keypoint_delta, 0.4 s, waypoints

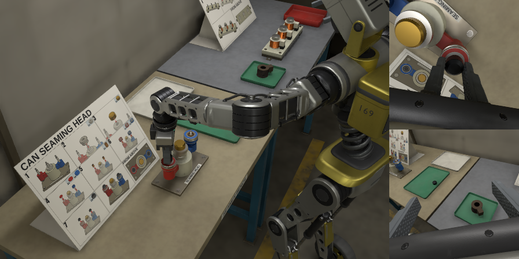R 478 681 1502, -93 34 -12, -16 -9 98, 110. L -91 871 908, -1 100 0, -4 0 -100, 27. Base. Camera 1004, -1 65 76, 100 1 0

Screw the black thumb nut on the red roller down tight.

R500501500 L501501501499500484501500514 B500500500
